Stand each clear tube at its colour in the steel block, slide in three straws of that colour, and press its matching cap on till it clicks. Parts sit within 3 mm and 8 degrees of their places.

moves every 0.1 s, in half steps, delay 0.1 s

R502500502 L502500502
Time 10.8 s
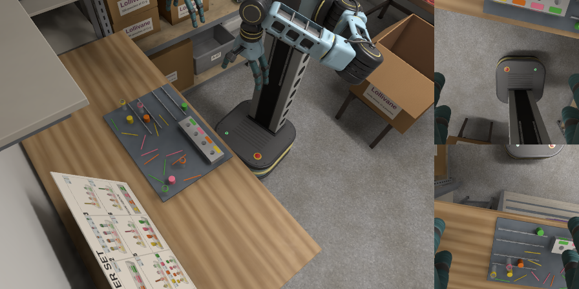C558 R479664483500600500575500433112t519434631i519566631m481566631r481434631e483594559 L527665414500600500425500567112t519566631i519434631m481434631r481566631e597636398

B502502501
B506508503
B512516507
B517525510
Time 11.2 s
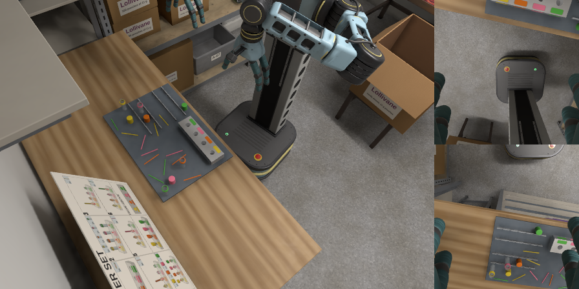C558 R479664479501600499575499434112t519434631i519566631m481566631r481434631e483594553 L529665411500600500425501566112t519566631i519434631m481434631r481566631e599636394

R506498490 B523533513
B528539516
B531544519
B534549521
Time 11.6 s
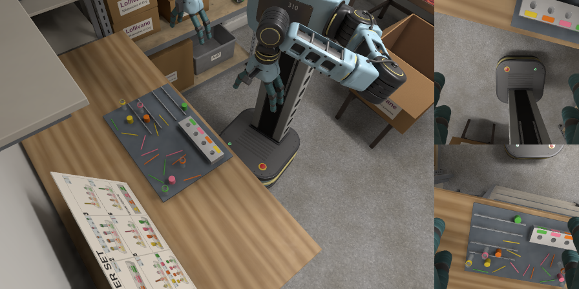C558 R486664454500600500578500438112t519434631i519566631m481566631r481434631e486594529 L539665388500600500422500562112t519566631i519434631m481434631r481566631e610636375

B537553522
B538555522
B539556523
L504498500 B539555523
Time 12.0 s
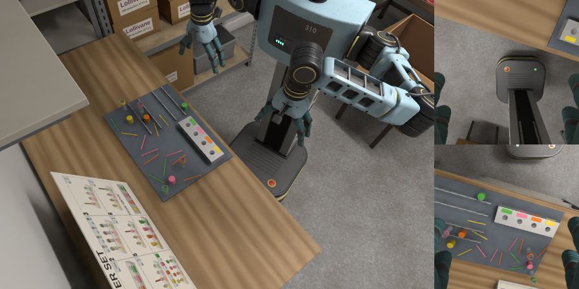C558 R498664420500600500582500443112t519434631i519566631m481566631r481434631e493594495 L555665358500600500418500557112t519566631i519434631m481434631r481566631e626636350

B537553522
B535550521
B533547519
B529541517
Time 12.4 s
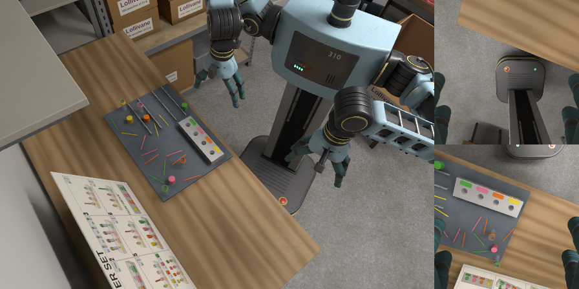C558 R511664389500600500586500449112t519434631i519566631m481566631r481434631e501594464 L572665330500600500414500551112t519566631i519434631m481434631r481566631e644636327

B524535515
B520528512
B515520508
B508511505
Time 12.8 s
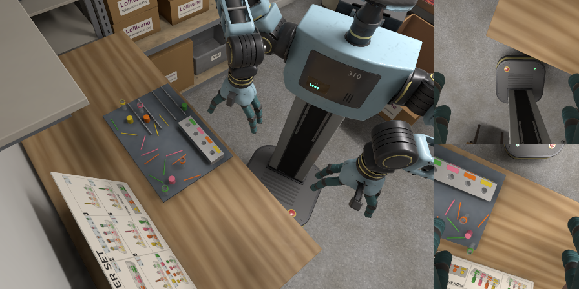C558 R520664371500600500588500452112t519434631i519566631m481566631r481434631e506594446 L583665315500600500412500548112t519566631i519434631m481434631r481566631e654636315

hold
hold
hold
hold
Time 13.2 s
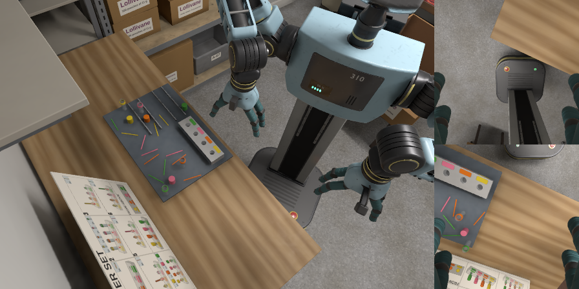C558 R520664371500600500588500452112t519434631i519566631m481566631r481434631e507594445 L583665315500600500412500548112t519566631i519434631m481434631r481566631e655636314

hold
hold
hold
hold
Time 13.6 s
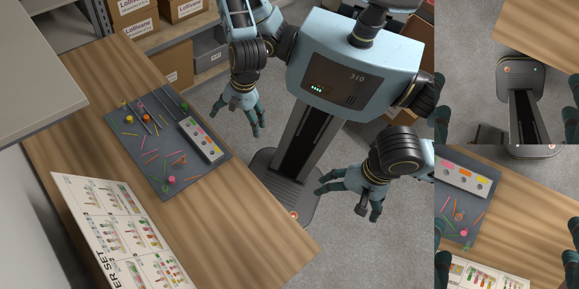C558 R520664370500600500588500452112t519434631i519566631m481566631r481434631e507594445 L583665314500600500412500548112t519566631i519434631m481434631r481566631e655636314

hold
hold
hold
hold
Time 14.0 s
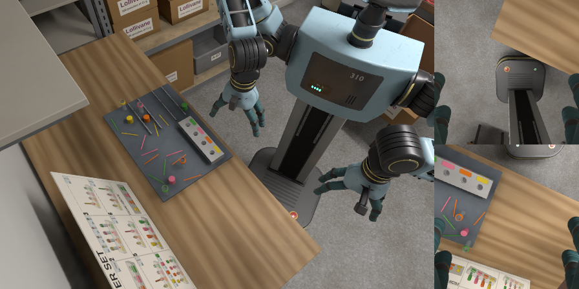C558 R520664370500600500588500452112t519434631i519566631m481566631r481434631e506594445 L583665314500600500412500548112t519566631i519434631m481434631r481566631e655636314

hold
hold
hold
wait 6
R502492502e500494498 L502492502e498494500
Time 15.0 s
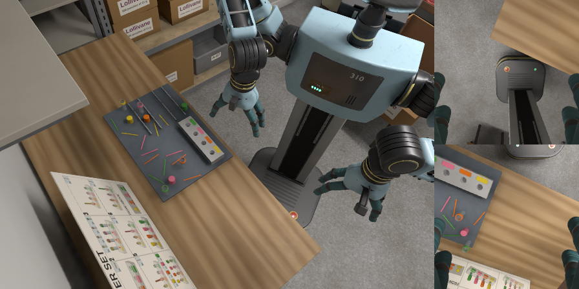C558 R520664370500600500588500452112t519434631i519566631m481566631r481434631e507594445 L583665314500600500412500548112t519566631i519434631m481434631r481566631e655636314

R502478502e500478498 L502478502e498480500
R502460502e500462498 L502460502e498462500
R502444502e500450498 L502444502e498448500
R502434502e502446500 L502434502e496442500
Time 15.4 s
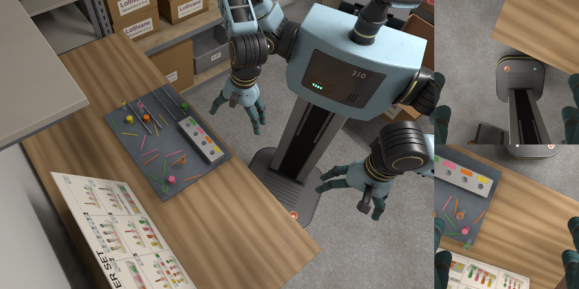C558 R520659370500600500588500452112t519434631i519566631m481566631r481434631e507590445 L583660314500600500412500548112t519566631i519434631m481434631r481566631e655631314

R502438502e502446498 L502438502e496444500
R500446502e500448498 L502446502e498448500
R500460502e498450494 L502460502e500454498
Re496464494 Le502470498
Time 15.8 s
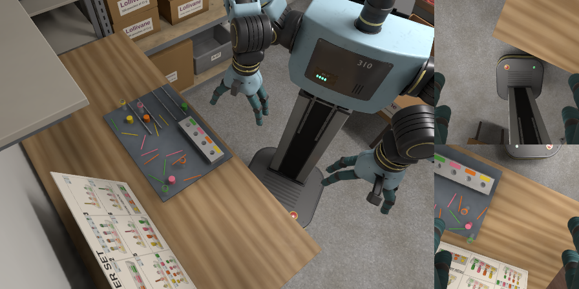C558 R520649370500600500588500452112t519434631i519566631m481566631r481434631e507581445 L583650314500600500412500548112t519566631i519434631m481434631r481566631e655622314

R502490502
hold
hold
hold
hold
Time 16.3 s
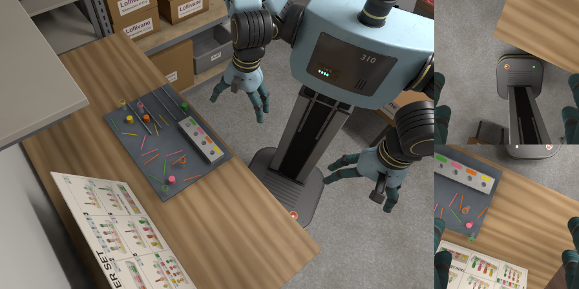C558 R520648370500600500588500452112t519434631i519566631m481566631r481434631e506578444 L583649314500600500412500548112t519566631i519434631m481434631r481566631e655620314

R498498502498494500500
R492498502496488498500e478520506
R486498504494478496500e462534510
R478498504492470496500e446550517 L500498502
R466498504488462496500e436564523
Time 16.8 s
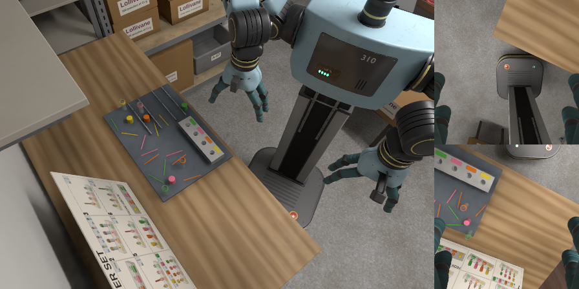C558 R518648370502600498591498460112t519434631i519566631m481566631r481434631e501583447 L583649314500600500412500548112t519566631i519434631m481434631r481566631e655620314

R456500505484458496500e430582529
R442502507480456498500e428600537
R430508509476456500500e432618543
R414514515472460502500e441636549
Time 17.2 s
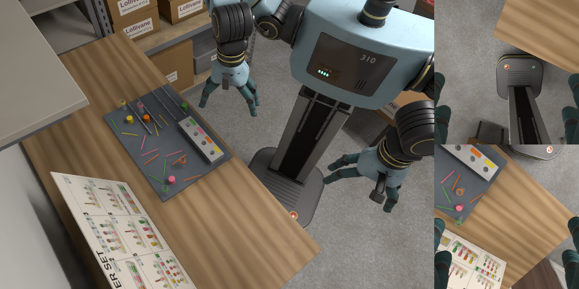C558 R510648371506599489598493484112t519434631i519566631m481566631r481434631e489599453 L583649314500600500412500548112t519566631i519434631m481434631r481566631e655620314

R400522523472466506500e453652555
R388534535472472508500e471662560
R381548551476480512500
R377562571480490514500e515668564
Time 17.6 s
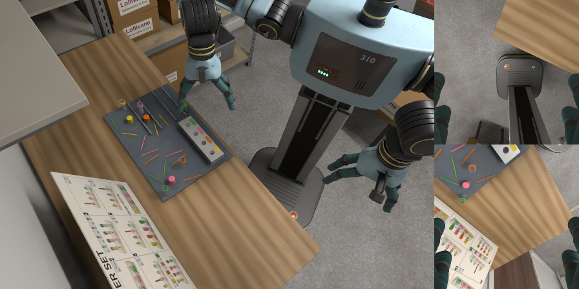C558 R493652374508596474600493505112t519434631i519566631m481566631r481434631e483626463 L583649314500600500412500548112t519566631i519434631m481434631r481566631e655620314

R379578591486500514500e539664568
R387592611494508514500e559652565
R401602629502514512500
R420608643508516510500
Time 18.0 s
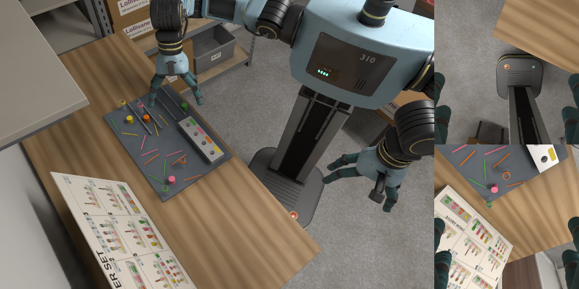C558 R473665389502594465600500506112t519434631i519566631m481566631r481434631e492653474 L583649314500600500412500548112t519566631i519434631m481434631r481566631e655620314

R442610651514518506500
R464606650520520502500e597586543
R484596644522520498500e592570533
R499584628522518496500e582556525
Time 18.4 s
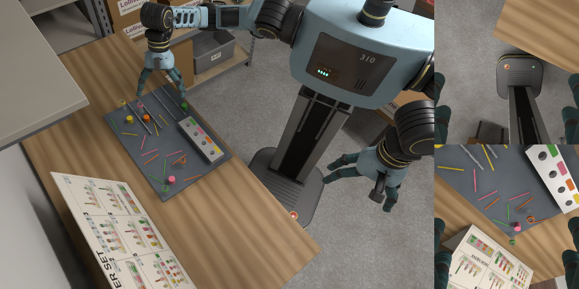C558 R462684413497596471600502496112t519434631i519566631m481566631r481434631e508670482 L583649315500600500412500548112t519566631i519434631m481434631r481566631e655620314

R509568608520514496500e570540519
R513550582516510496500e552526513
R511532556e534514508
R508516530506504498500
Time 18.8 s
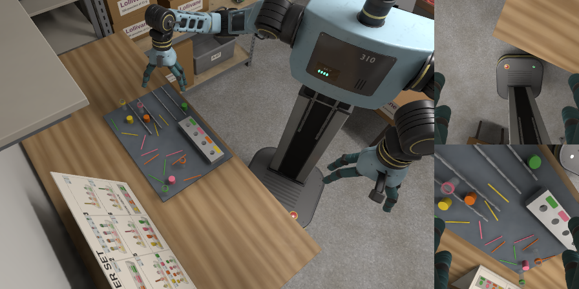C558 R463695431498598481599500489112t519434631i519566631m481566631r481434631e519675485 L583649314500600500412500548112t519566631i519434631m481434631r481566631e655620314

hold
hold
hold
hold
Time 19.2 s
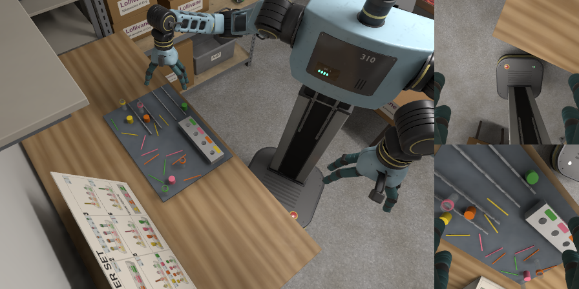C558 R464696433498598483599500487112t519434631i519566631m481566631r481434631e520676485 L583649314500600500412500548112t519566631i519434631m481434631r481566631e655620314

hold
R504496500
hold
R504496500
hold
R504498502
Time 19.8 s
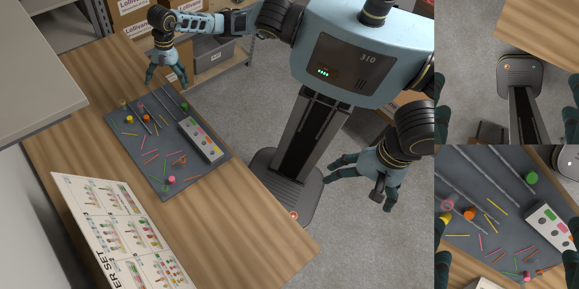C558 R464696433498598483599500487112t519434631i519566631m481566631r481434631e520676485 L583649314500600500412500548112t519566631i519434631m481434631r481566631e655620314

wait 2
R492502500500498500500t500504500i500495500m500495500r500505500
R476506500498494500500t500512500i500488500m500488500r500512500e484482506
R450512499494490500500t500512500e468462512
R422520499490486500500t500511500i500489500m500489500r500511500e454448513
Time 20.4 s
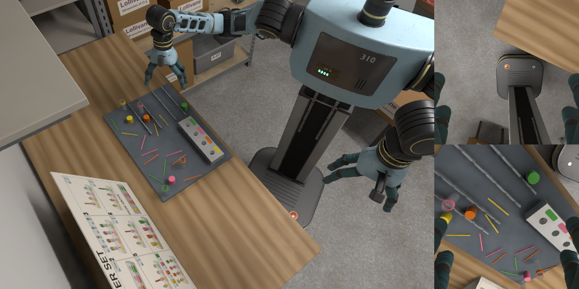C558 R462697433499598482599499489101t519441632i519559632m481559632r481441632e517673486 L583649314500600500412500548112t519566631i519434631m481434631r481566631e655620314

R394530497488482500500t500511500i500489500m500489500r500511500e438448497
R372540497486480502500t500511500i500489500m500489500r500511500
R358548496484480502500t500511500i500489500m500489500r500511500
R356554496484480504500t500511500i500489500m500489500r500511500
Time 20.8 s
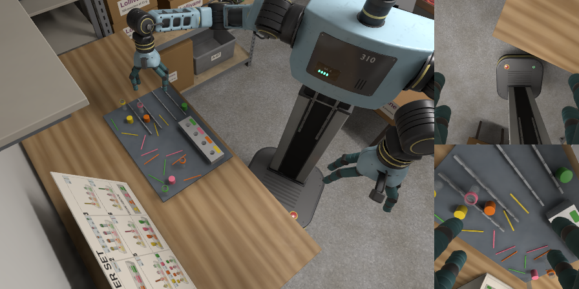C558 R444703432503597475600497500076t519455631i519547631m481547632r481453632e505665483 L583649315500600500412500548112t519566631i519434631m481434631r481566631e655620314

R368556498484482506500t500511500i500489500m500489500r500511500
R388556501488484506500t500511500i500489500m500489500r500511500
R420548505492490508500t500510500i500488500m500488500r500512500
R448536507t500505500i500494500m500494500r500506500
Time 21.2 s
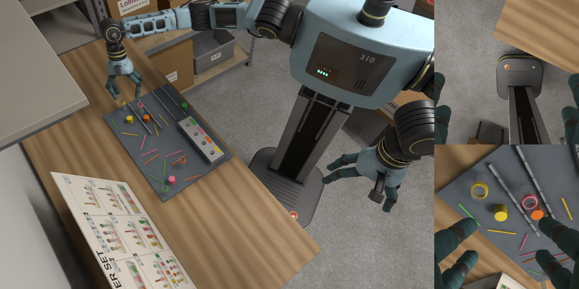C558 R423713431507594467599497512051t519468631i519535632m481535632r481465632e491657471 L582649314500600500412500548112t519566631i519434631m481434631r481566631e655620314

R474528506t500504500i500495500m500495500r500505500
R490520504t500504499i500495499m500495499r500505499
R498512502t500510498i500487497m500487497r500513497
Rt500504499i500494499m500494499r500506499
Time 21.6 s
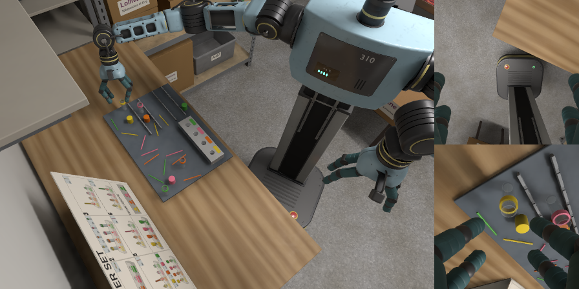C558 R418718432505594466599500513038t519474631i519528631m481528631r481472631e489657468 L583649314500600500412500548112t519566631i519434631m481434631r481566631e655620314

Rt500498500i500501500m500501500r500499500
Rt500495501
Ri500504501m500504501r500496501
hold
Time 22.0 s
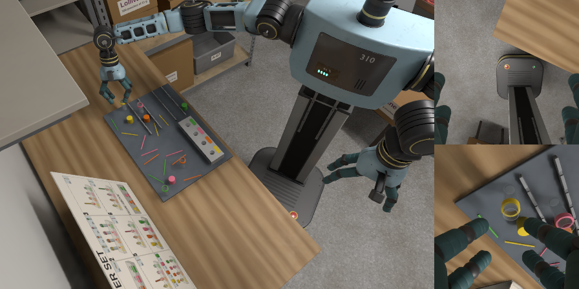C558 R417718432504594467599500513035t519474631i519526631m481525631r481475631e489657468 L583649314500600500412500548112t519566631i519434631m481434631r481566631e655620314

R506500500
R508504500498500500500
R510512498
R510518498
R508526498
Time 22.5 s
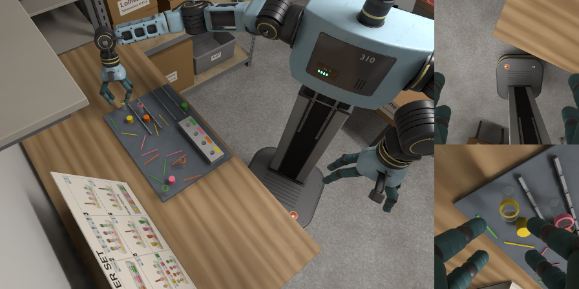C558 R418720431504594466599500513037t519474631i519527631m481527631r481473631e490658468 L583649314500600500412500548112t519566631i519434631m481434631r481566631e655620314

R506528500
R504526500
R504520502
R504512502
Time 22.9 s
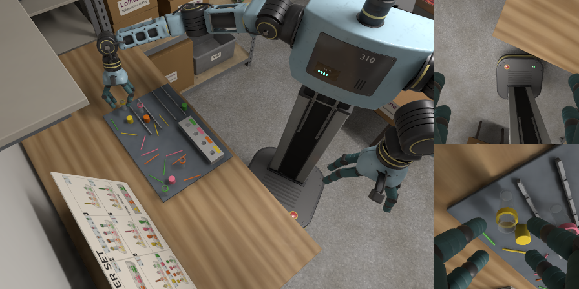C558 R419724431504594466599500513037t519474631i519527631m481527631r481473631e490659467 L583649314500600500412500548112t519566631i519434631m481434631r481566631e655620314

R504506502
hold
hold
hold
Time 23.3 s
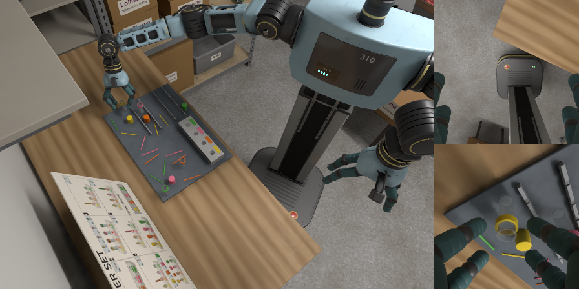C558 R419726431504594466599500513037t519474631i519527631m481527631r481473631e490660467 L583649314500600500412500548112t519566631i519434631m481434631r481566631e655620314

Rt500505500i500495500m500495500r500505500
hold
Rt500505500i500495500m500495500r500505500
Rt500505500i500495500m500495500r500505500
Rt500505500i500495500m500495500r500505500
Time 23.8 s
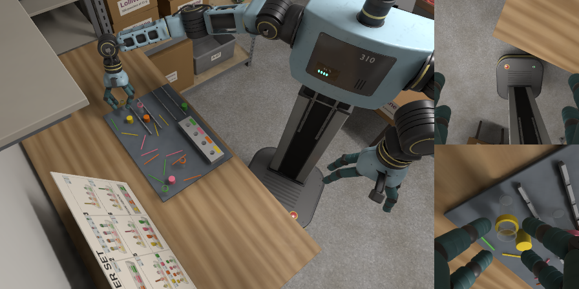C558 R419726431504594466599500513026t519479631i519521631m481521631r481479631e490660467 L583649314500600500412500548112t519566631i519434631m481434631r481566631e655620314

Rt500505500i500495500m500495500r500505500
Rt500505500i500495500m500495500r500505500
Rt500501500i500498500m500495500r500505500
Ri500500499m500495500r500505500
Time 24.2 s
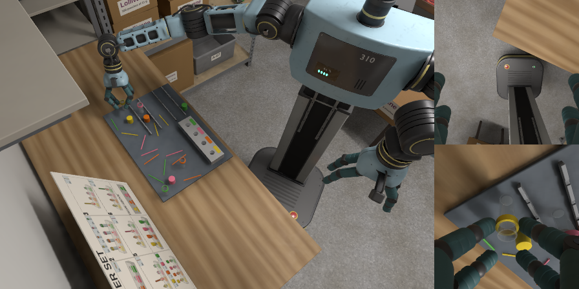C558 R419726431504594466599500513019t519483631i519518632m481516631r481484631e490660467 L583649314500600500412500548112t519566631i519434631m481434631r481566631e655620314

Rt500499500m500495500r500505500
Rm500495500r500505500
Rm500495500r500505500
Ri500501500m500495500r500505500
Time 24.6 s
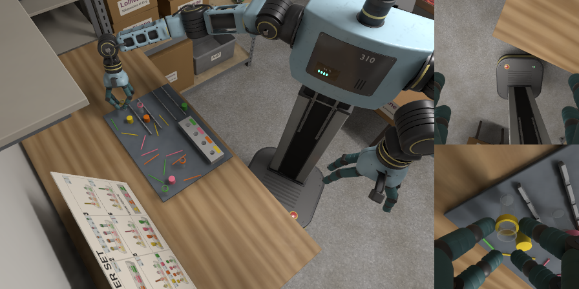C558 R419726431504594466599500513020t519482632i519519631m481510631r481490631e490660467 L583649314500600500412500548112t519566631i519434631m481434631r481566631e655620314

Rm500495500r500505500
Rt500502499i500500501m500499499r500501499
Rt500506498i500494498m500495497r500505497
Rt500509497i500488497m500490495r500510495
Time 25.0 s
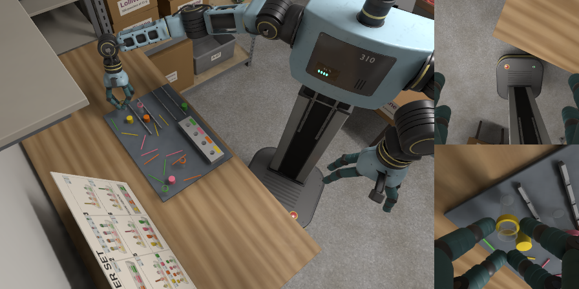C558 R419726431504594466599500513019t519484631i519519631m481507631r481493631e490660467 L583649314500600500412500548112t519566631i519434631m481434631r481566631e655620314

Rt500509497i500486495m500488494r500512494
R504496500
R504490500
R506476500
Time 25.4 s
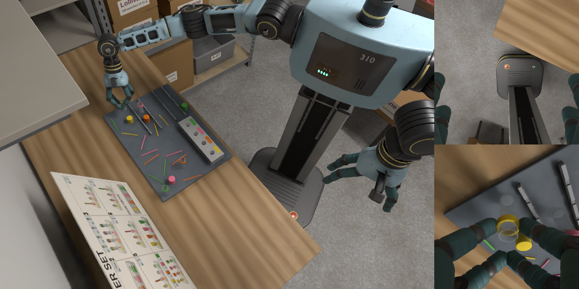C558 R419725431504594466599500513016t519485631i519518631m481506630r481494630e490660467 L583649314500600500412500548112t519566631i519434631m481434631r481566631e655620314

R508454498
R528434486500498498500
R560418467500496498500e529502546
R595418447500494500500
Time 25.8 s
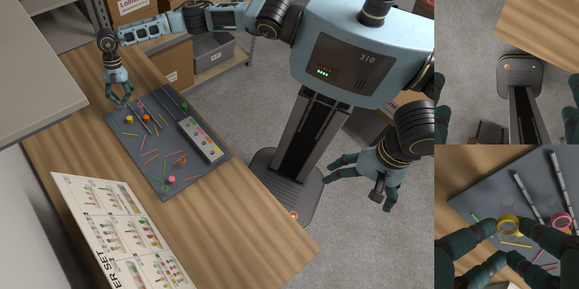C558 R422717429505594466599500513016t519485631i519518631m481506630r481494630e492658472 L583649314500600500412500548112t519566631i519434631m481434631r481566631e655620314

R625426433500492500500
R645440422500490500500
R655456414500490498500
R659470410500488498500
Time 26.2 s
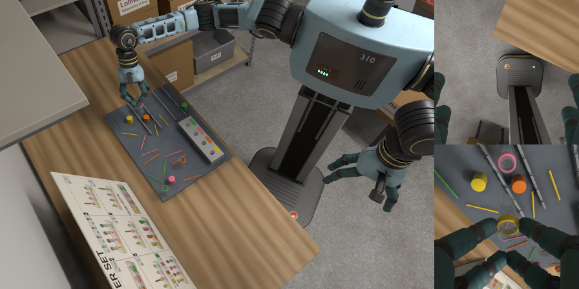C558 R444706416505594467598501518016t519485631i519518631m481506630r481494630e502664480 L583649314500600500412500548112t519566631i519434631m481434631r481566631e655620314

R661480408498488496500
R663490408498488496500
R665498408498488496500
R665506406498488496500
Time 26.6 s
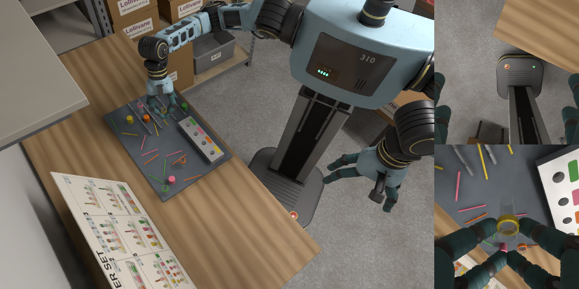C558 R470704401507595468597501524016t519485631i519518631m481506630r481494630e506667482 L583649314500600500412500548112t519566631i519434631m481434631r481566631e655620314

R663514406498488496500
R657526410496488496500
R645540418496488496500
R617546437496490498500
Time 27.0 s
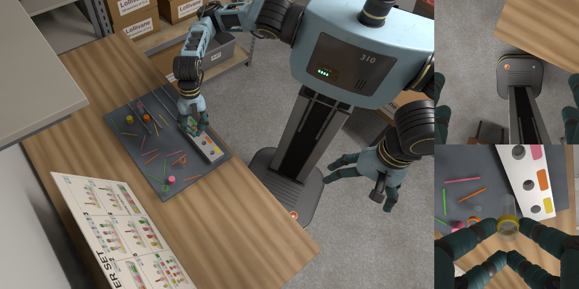C558 R495708386510594468595500530016t519485631i519518631m481506630r481494630e501666478 L583649314500600500412500548112t519566631i519434631m481434631r481566631e655620314

R582546459498492498500
R548540477
R524530490
R510520496
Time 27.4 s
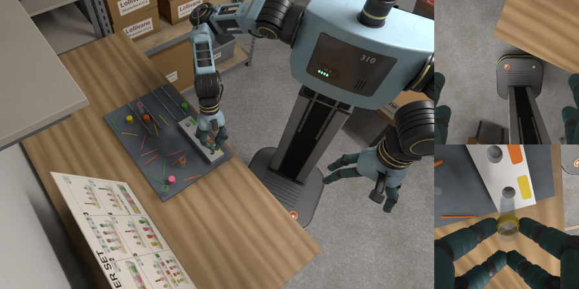C558 R506715380511594468594500533016t519485631i519518631m481506630r481494630e498665474 L583649314500600500412500548112t519566631i519434631m481434631r481566631e655620314

R504510500
hold
hold
hold
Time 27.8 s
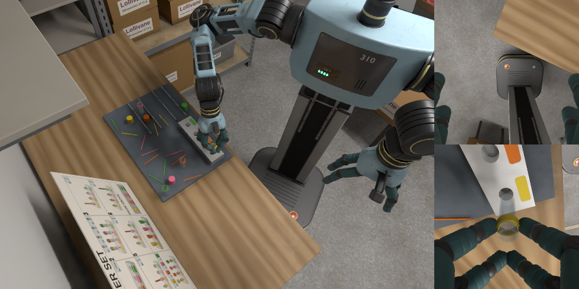C558 R506717380511594468594500533016t519485631i519518631m481506630r481494630e498666474 L583649314500600500412500548112t519566631i519434631m481434631r481566631e655620314

hold
R502504500
R500508500
R500512500
R500512502
R500512502
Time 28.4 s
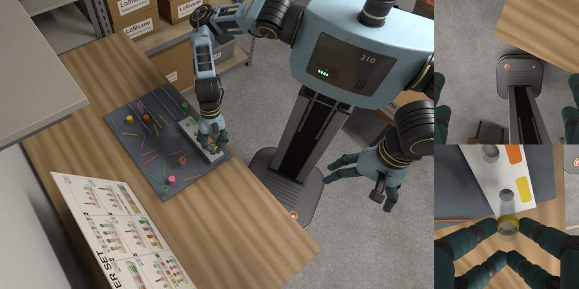C558 R506718379512594468594500533016t519485631i519518631m481506630r481494630e498666474 L583649314500600500412500548112t519566631i519434631m481434631r481566631e655620314

R500512502
R502512502
R502512502
R502514502
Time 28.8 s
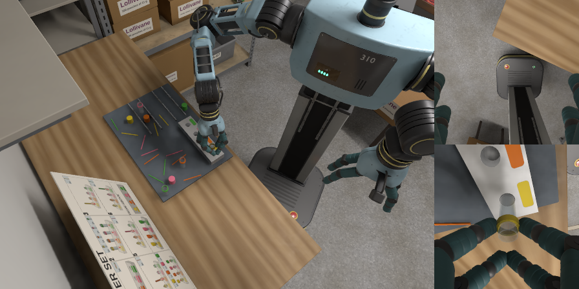C558 R505721380512594468594500533016t519485631i519518631m481506630r481494630e498667474 L583649314500600500412500548112t519566631i519434631m481434631r481566631e655620314

R502514502
R502514502
R502514502
R502512500
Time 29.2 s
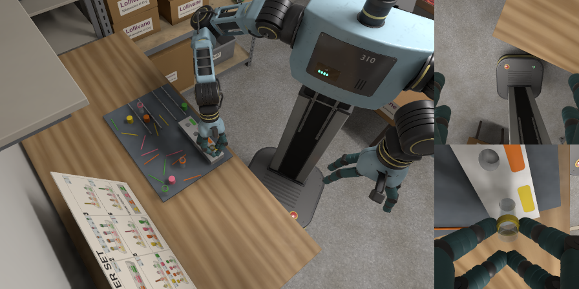C558 R505723380512594468594500533016t519485631i519518631m481506630r481494630e499667474 L583649314500600500412500548112t519566631i519434631m481434631r481566631e655620314

R502508500
hold
hold
hold
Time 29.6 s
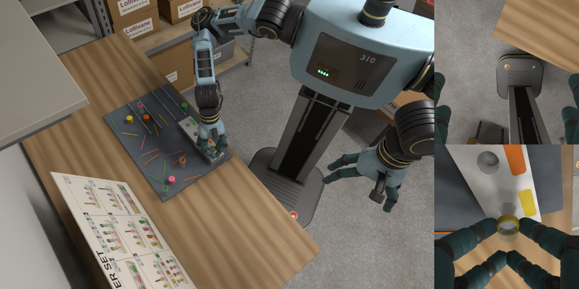C558 R505725380511594468594500533016t519485631i519518631m481506630r481494630e499668474 L583649314500600500412500548112t519566631i519434631m481434631r481566631e655620314

Rt500504499i500493498m500494498r500506498
Rt500501500i500499500m500499500r500501500
Rt500498500i500502500m500502500r500498500
Rt500496500i500504500m500504500r500496500
Rt500490500i500509500m500514500r500486500
Rt500490500i500510500m500515500r500485500
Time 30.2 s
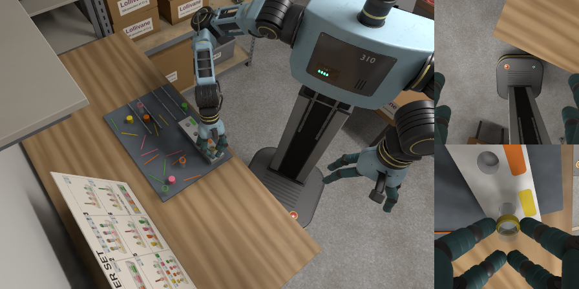C558 R505725380512594468594500533025t519481631i519521631m481510630r481490630e499668474 L583649314500600500412500548112t519566631i519434631m481434631r481566631e655620314

Rt500495500i500505500
Ri500499500m500508500r500492500
hold
Rt500501500
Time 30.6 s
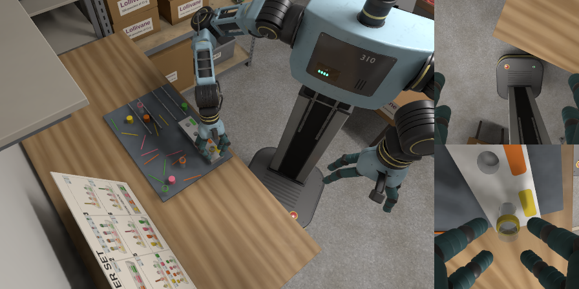C558 R505725380512594468594500533034t519475631i519525631m481523631r481477631e499668474 L583649314500600500412500548112t519566631i519434631m481434631r481566631e655620314

R502498502
R502494502
R502490502
R502482502
R502474502
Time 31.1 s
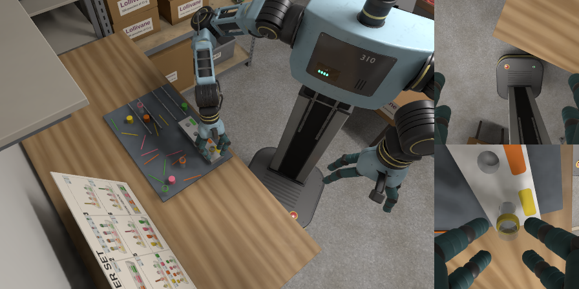C558 R505724380512594468594500533032t519476631i519524631m481524631r481476631e499667474 L583649314500600500412500548112t519566631i519434631m481434631r481566631e655620314

R502470502
R502470502
R502476502
R502482500
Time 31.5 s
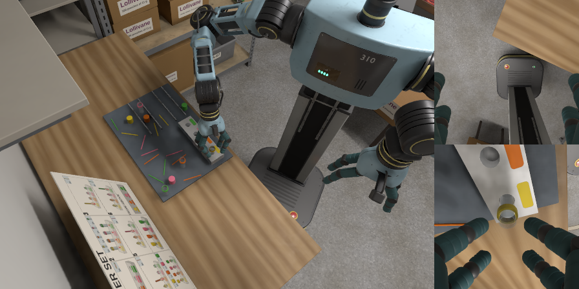C558 R505719380511594468594500533032t519476631i519524631m481524631r481476631e498666474 L583649314500600500412500548112t519566631i519434631m481434631r481566631e655620314

hold
hold
hold
hold
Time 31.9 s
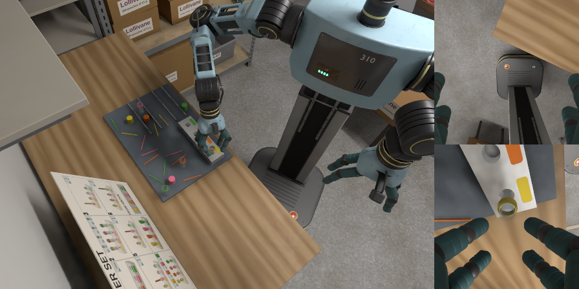C558 R505718380511594468594500533032t519476631i519524631m481524631r481476631e498666474 L583649314500600500412500548112t519566631i519434631m481434631r481566631e655620314

R502492502t500498500i500502500m500503500r500497500
R500484502
R492480498500506500500t500498500
R476480490500516500500e488492488
R438484475500536500500i500501500e482498474
